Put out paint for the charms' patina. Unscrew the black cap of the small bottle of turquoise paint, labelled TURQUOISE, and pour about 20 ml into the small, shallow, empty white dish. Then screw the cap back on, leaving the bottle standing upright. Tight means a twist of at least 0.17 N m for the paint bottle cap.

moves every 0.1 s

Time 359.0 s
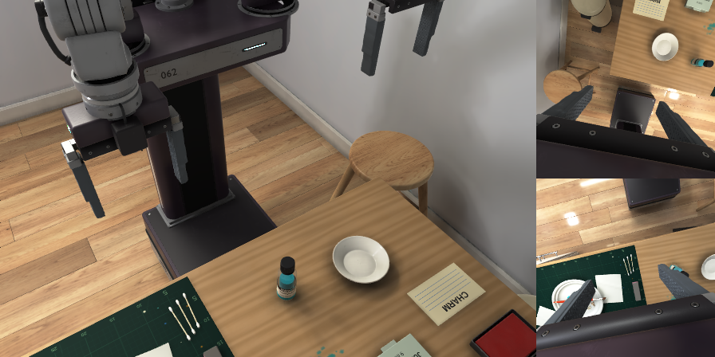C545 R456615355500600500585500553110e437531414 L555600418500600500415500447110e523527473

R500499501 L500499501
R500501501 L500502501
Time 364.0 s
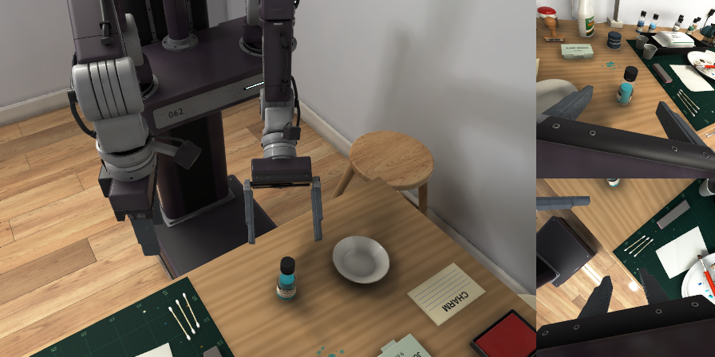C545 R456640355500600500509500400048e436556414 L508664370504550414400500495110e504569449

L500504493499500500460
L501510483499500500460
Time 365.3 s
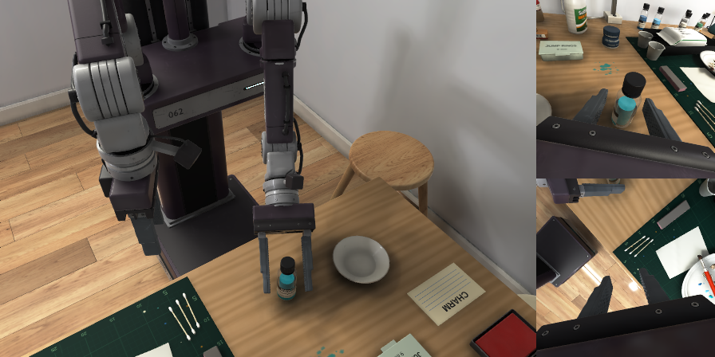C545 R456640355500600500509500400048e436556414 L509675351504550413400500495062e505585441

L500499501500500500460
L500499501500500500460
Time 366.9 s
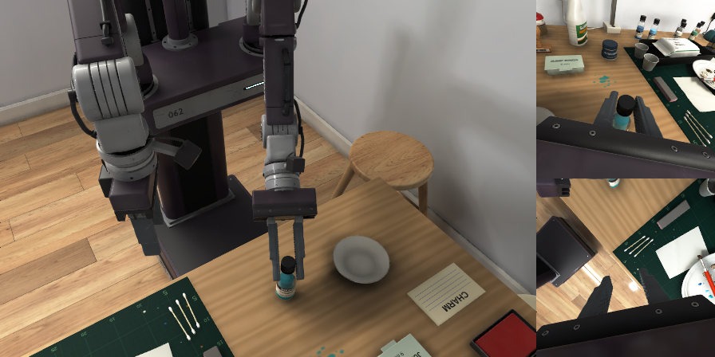C545 R456640355500600500509500400048e436556414 L509664351504549413400500495024e504577444

hold
L500504503501500500534
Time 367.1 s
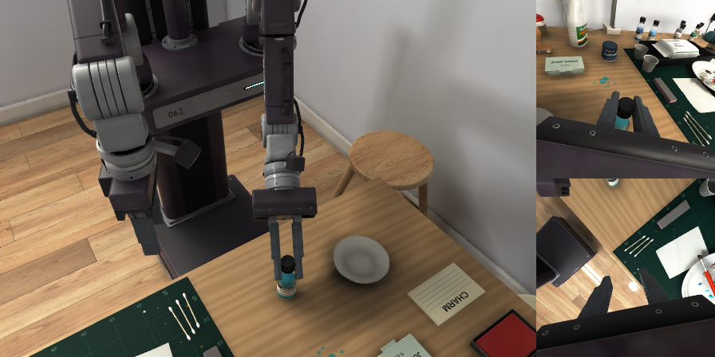C545 R456640355500600500509500400048e436556414 L509664351504549413400500495024e504577444

hold
hold
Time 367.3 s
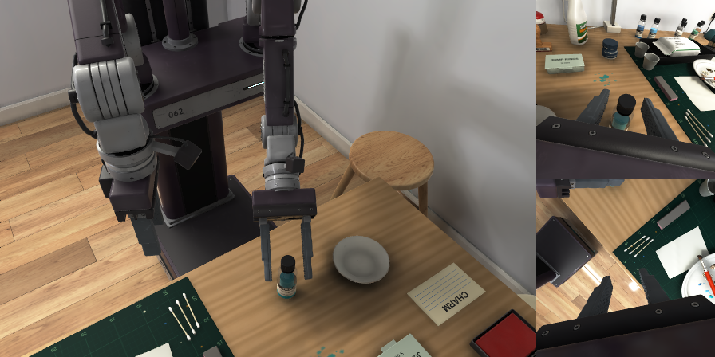C545 R456640355500600500509500400048e436556414 L509665351505550413400500495058e504577444

hold
L500501501
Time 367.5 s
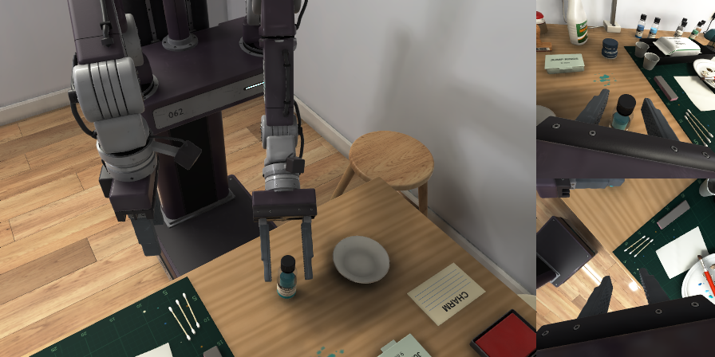C545 R456640355500600500509500400048e436556414 L509665351505550413400500495058e504577444

L500506502
L501512501
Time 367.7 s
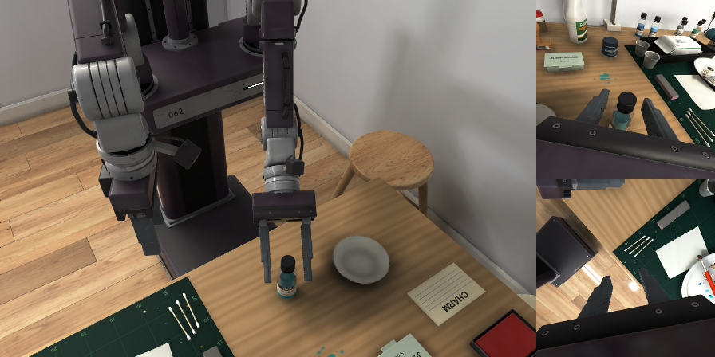C545 R456640355500600500509500400048e436556414 L509667351504550413400500495058e504578444

L501517501
L500518502
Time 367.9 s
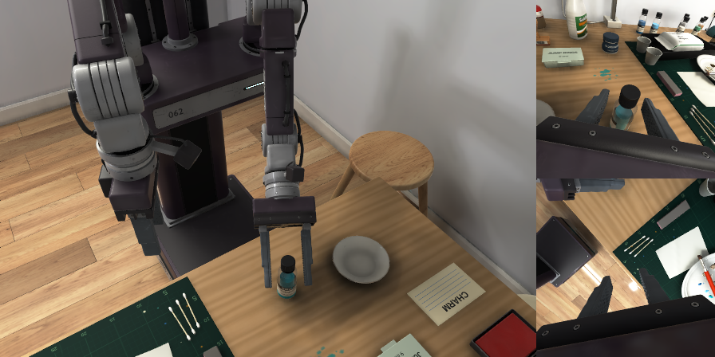C545 R456640355500600500509500400048e436556414 L509670351504550413400500495058e505581442

L500515502
L500509501
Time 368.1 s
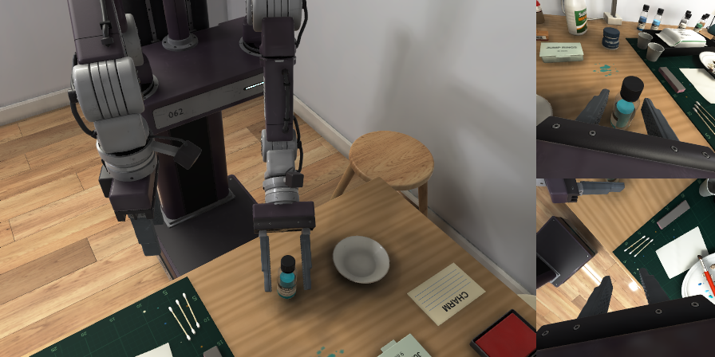C545 R456640355500600500509500400048e436556414 L509675351504550413400500495058e505584441

L500504501
hold
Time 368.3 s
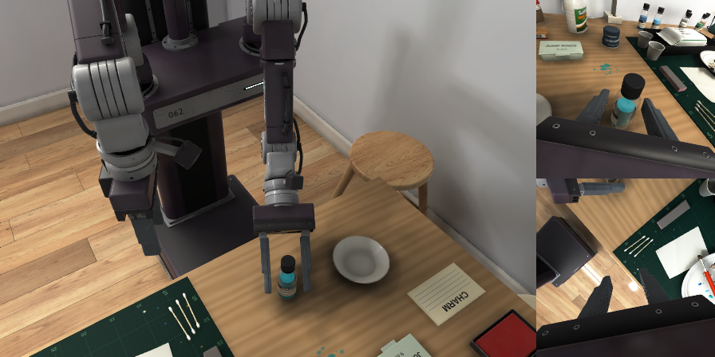C545 R456640355500600500509500400048e436556414 L509675351505550413400500495058e505585441

hold
L501499502500500501460
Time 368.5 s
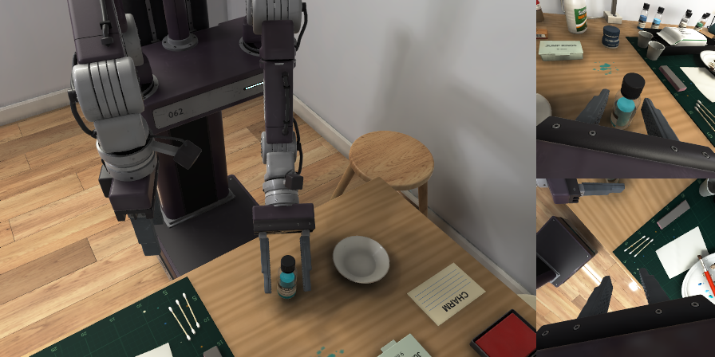C545 R456640355500600500509500400048e436556414 L509675351504550413400500495058e504585441

L501499502500500501460
L500499501500500500460
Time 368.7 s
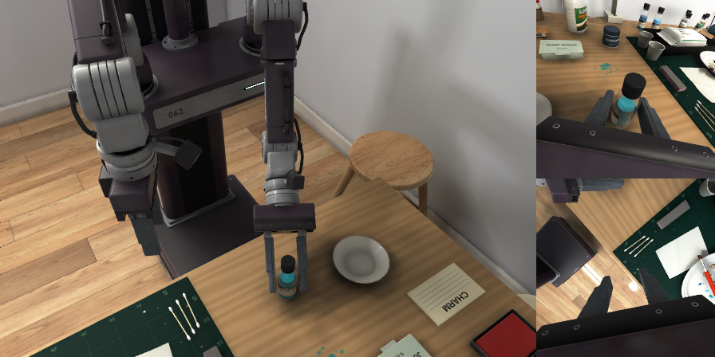C545 R456640355500600500509500400048e436556414 L509675351504550413400500495033e505585441

L500499501500500500460
L500499501500500500490
L500499501500500500490
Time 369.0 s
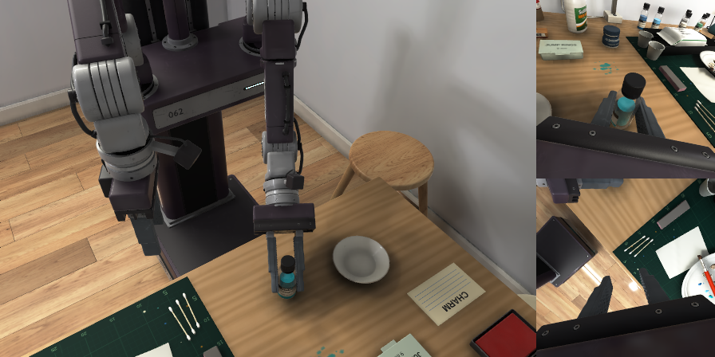C545 R456640355500600500509500400048e436556414 L509675351504550414400500495033e505585441

L500496501500500500490
L500491501
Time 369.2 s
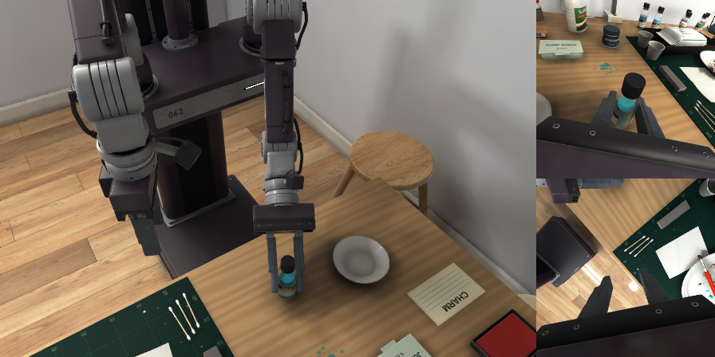C545 R456640355500600500509500400048e436556414 L509675351504550414400500495033e505585441

L501485501
L501480501
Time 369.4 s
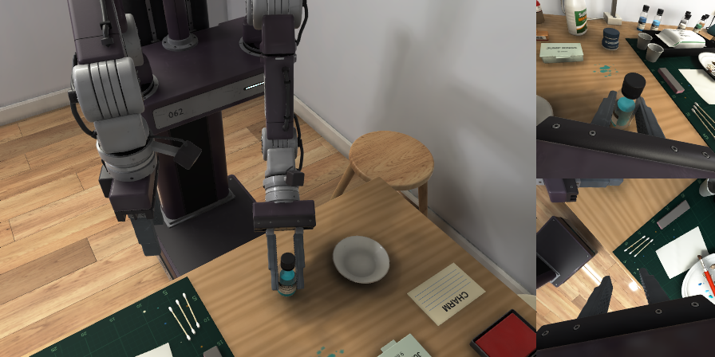C545 R456640355500600500509500400048e436556414 L509672351504550414400500495033e505582442

L500480501
L500483501
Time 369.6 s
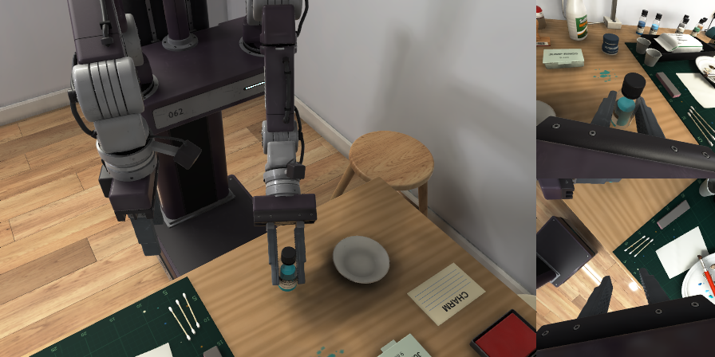C545 R456640355500600500509500400048e436556414 L509668351504550414400500495033e505579443

L500488501
hold
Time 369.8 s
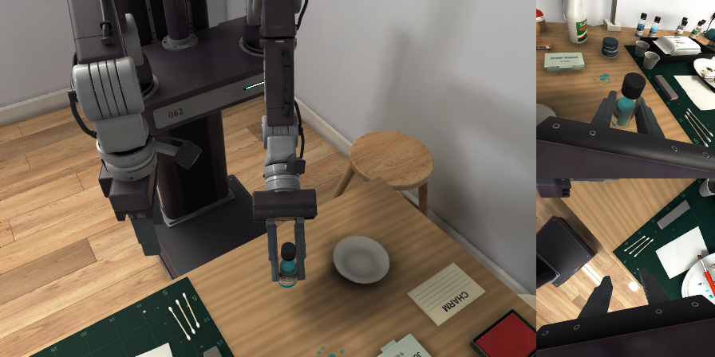C545 R456640355500600500509500400048e436556414 L509666351504550414400500495033e505577444

hold
hold
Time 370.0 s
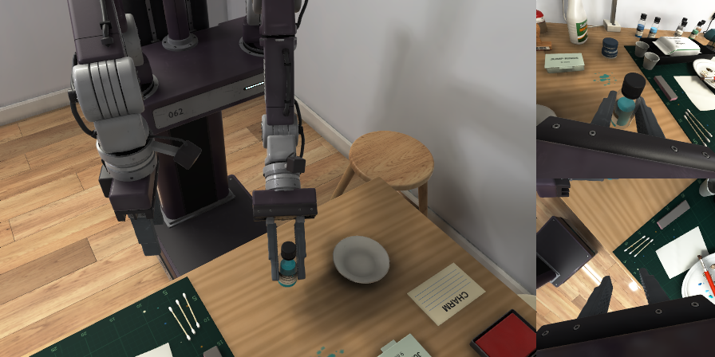C545 R456640355500600500509500400048e436556414 L509665351504550414400500495033e505577444

R510499504 L502498508
R522498507 L503498516
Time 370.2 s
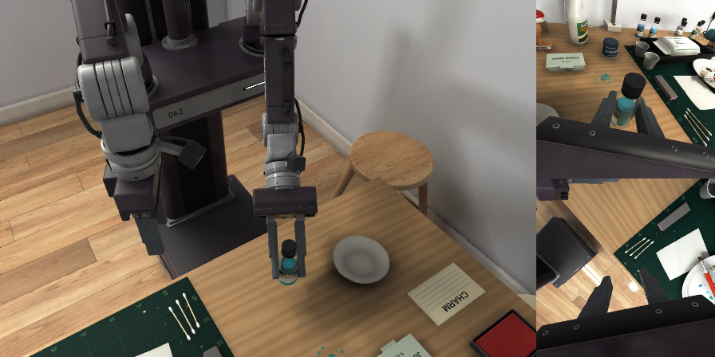C545 R459640356500600500509500400048e437556414 L509665353504550414400500495033e505576445

R533498510 L505498524500499500500
R541498512 L505499528
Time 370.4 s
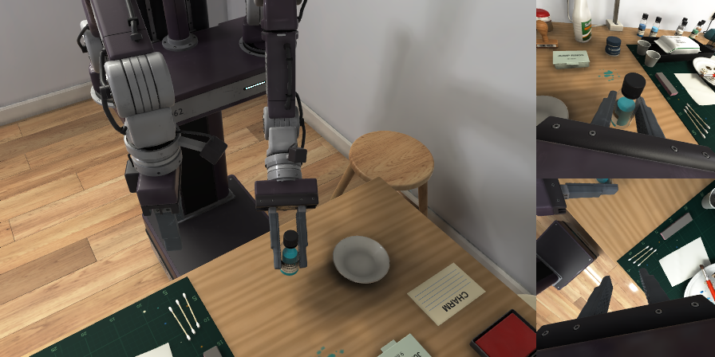C545 R466639358500600500509500400048e440556415 L510665359505550414400500494033e505574446

R544498513 L504499525500499500500
R544498513 L503499519500499500500
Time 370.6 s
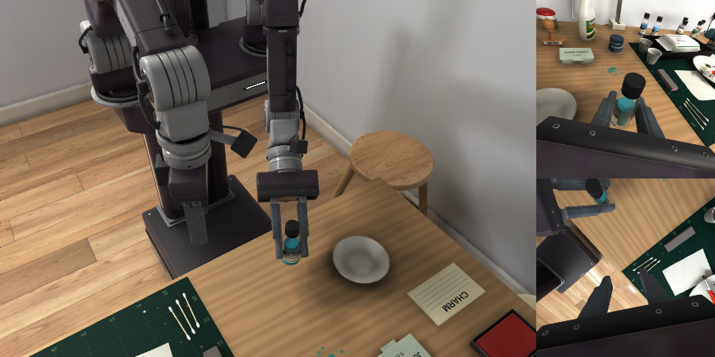C545 R476639361500600500509500400048e445558415 L511665363505550414400500494033e506572447

R544498513 L502499511
R544498513
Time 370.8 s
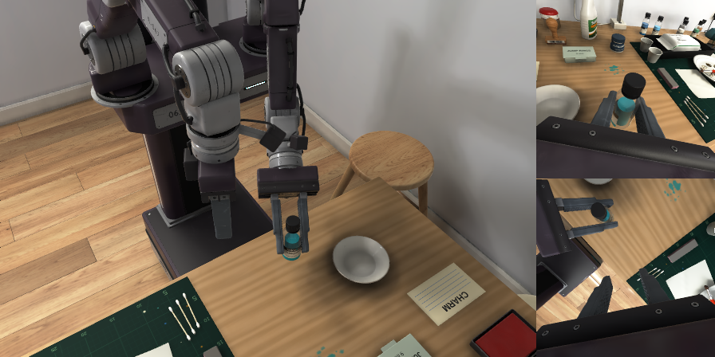C545 R485639363500600500509500400048e449560415 L512665365506550414400500493033e506571448

R545498512
R545499512
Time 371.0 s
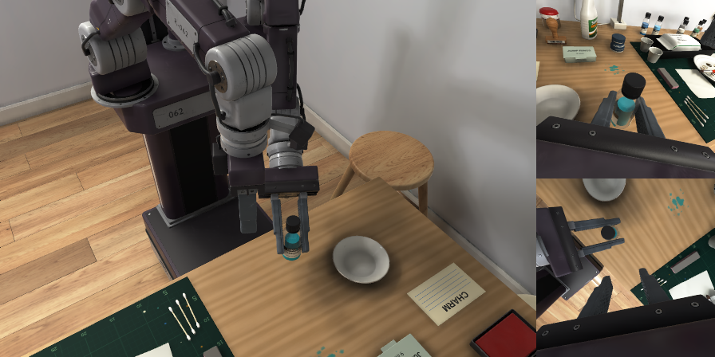C545 R495639365500600500509500400048e454563415 L512665365506550414400500493033e506571448

R544501513
R541505513
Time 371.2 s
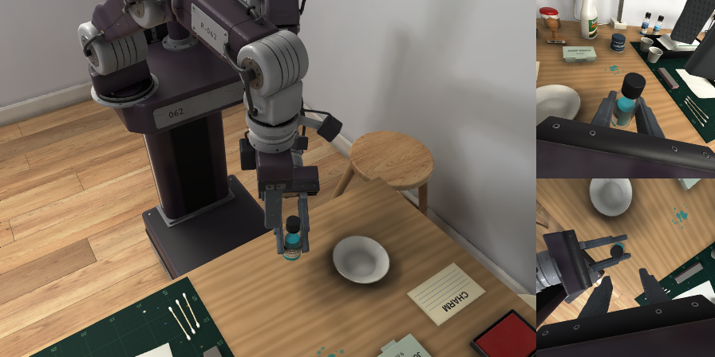C545 R504639368500600500509500400048e460567415 L512665365506550414400500493033e506571448

R531511509
R520514506
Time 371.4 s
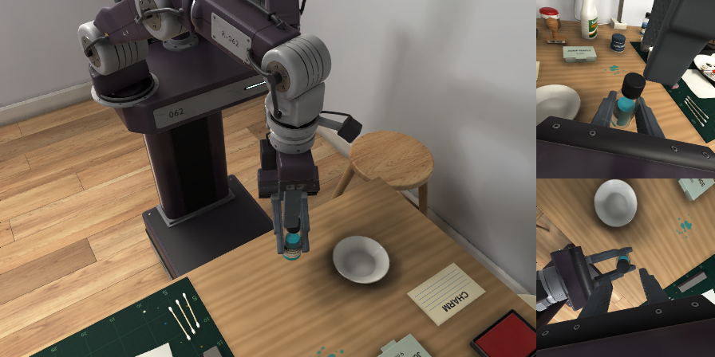C545 R510642370499600500509500400048e464572415 L512665365506550414400500493033e506571448

R509510503
hold
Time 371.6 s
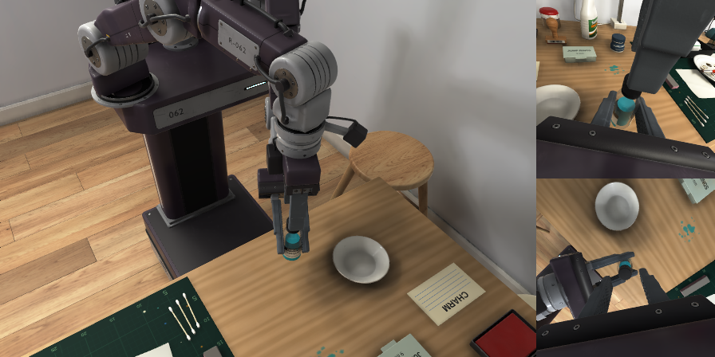C545 R511644370500600500509500400048e466574415 L512665365506550414400500493033e506571448

hold
hold
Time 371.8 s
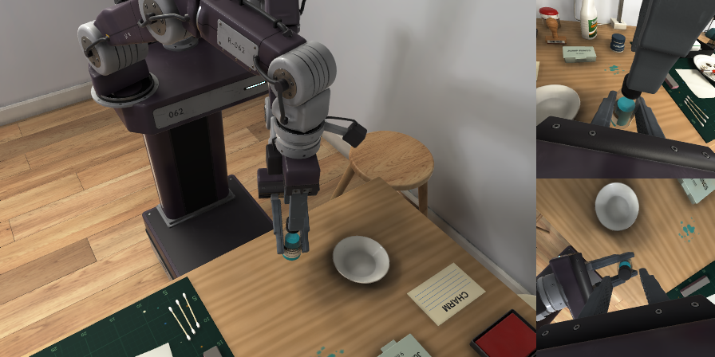C545 R511644370500600500509500400048e466574415 L512665365506550414400500493033e506571448

R500499501
hold
R500503502
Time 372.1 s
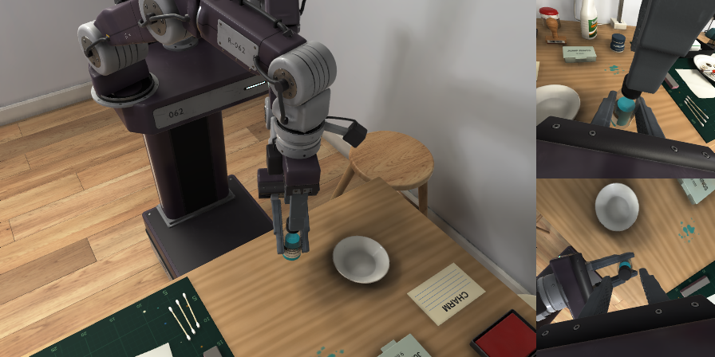C545 R511644370500600500509500400048e466574415 L512665365506550414400500493033e506571448

R500507502
R500511502
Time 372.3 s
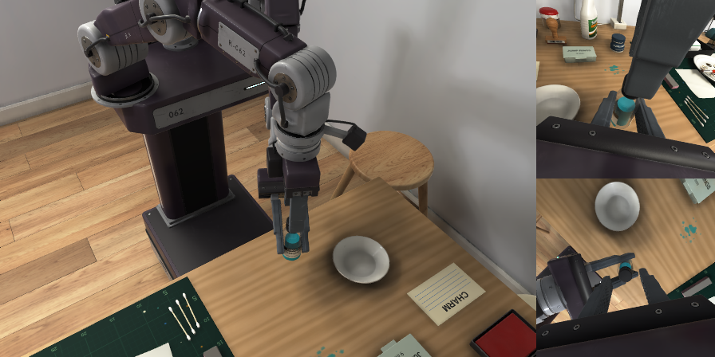C545 R511646370500600500509500400048e466574415 L512665365506550414400500493033e506571448

R500514502499500500500
R499513502
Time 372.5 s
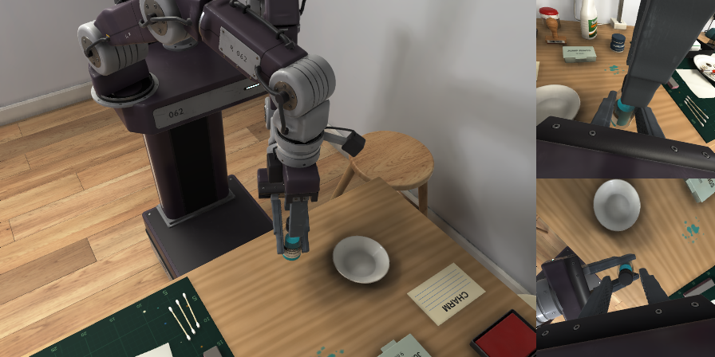C545 R511649371500600500509500400048e466574415 L512665365506550414400500493033e506571448

R499509501
R500504501
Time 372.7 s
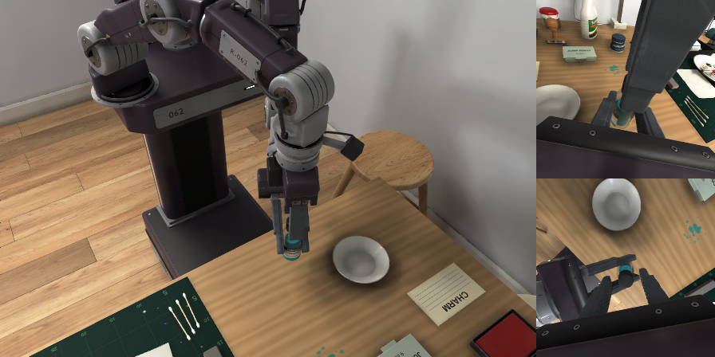C545 R511651370500600500509500400048e466574415 L512665365506550414400500493033e506571448

R500501501
hold
R499499501500500500460
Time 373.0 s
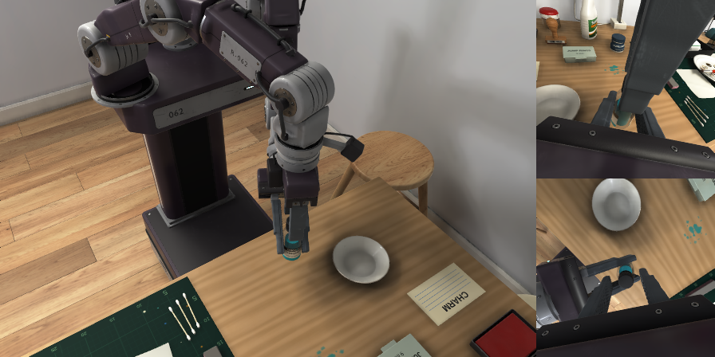C545 R512651370500600500509500400048e466574415 L512665365506550414400500493033e506571448

R499499501500500500460
R500500501500500500460
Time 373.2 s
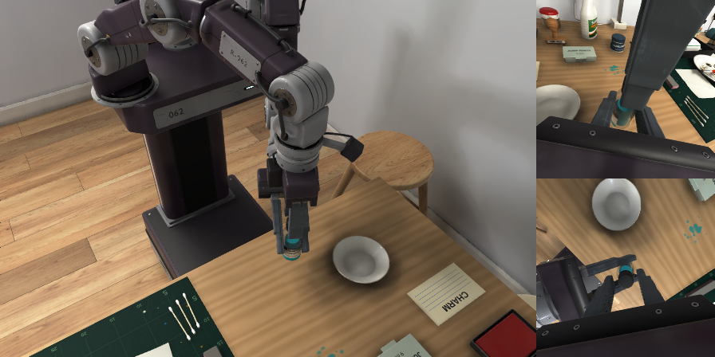C545 R511651370500600500509500400024e466574415 L512665365506550414400500493033e506571448

R500500501500500500476
hold
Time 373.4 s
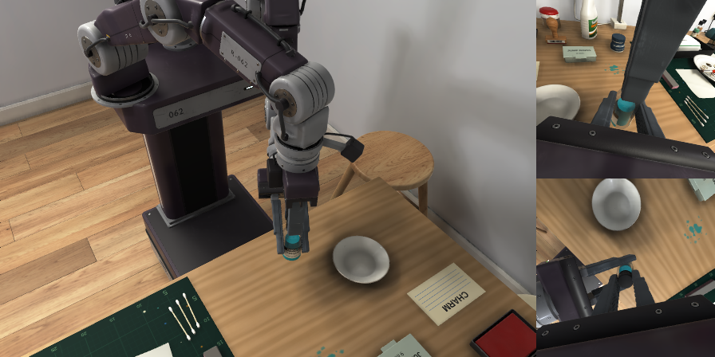C545 R512651370500600500509500400023e466574415 L512665365506550414400500493033e506571448

hold
L499499501
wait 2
R500499501500486500500
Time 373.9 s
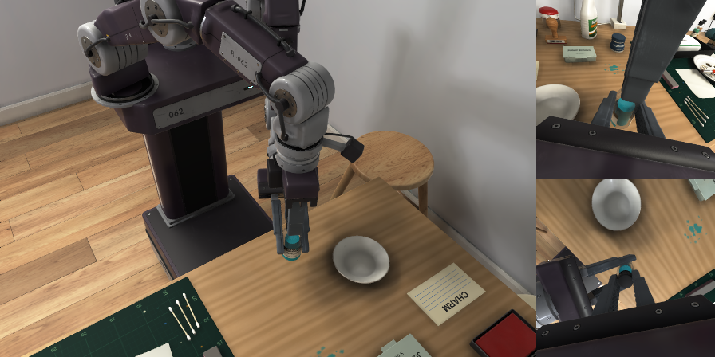C545 R511651370500600500509500400023e466574415 L512665365506550414400499493033e506572448

R500499501500471500500
R500499501500458500500
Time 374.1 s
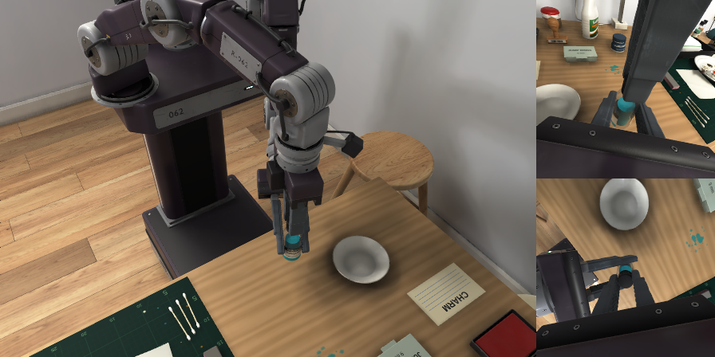C545 R512651370500600500528500404023e466574415 L512665365507550414400499492033e506571448

R500499501500450500500 L499499501
R500499501500447500500
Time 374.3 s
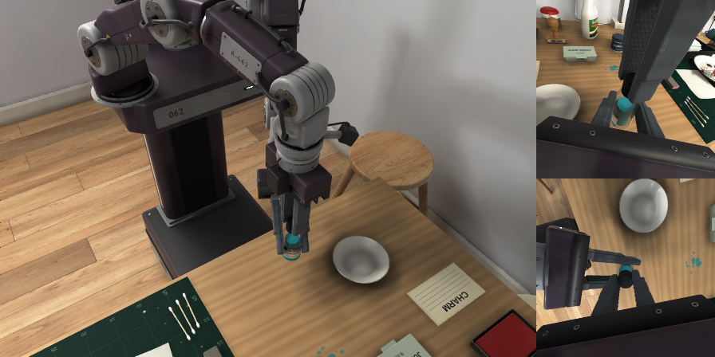C545 R511651370500600500560500420023e466574415 L512665365506550414400499493033e506572448

R500499501500447500500
R500499501500447500500
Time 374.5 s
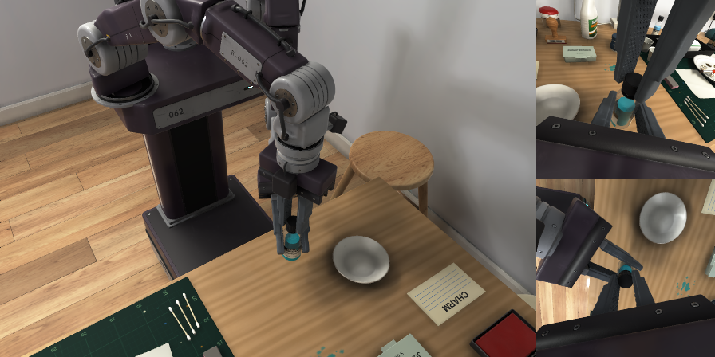C545 R512651370500600500586500449023e466574415 L512665365506550414400499493033e506572448

R500499501500447500500
R500499501500446500500
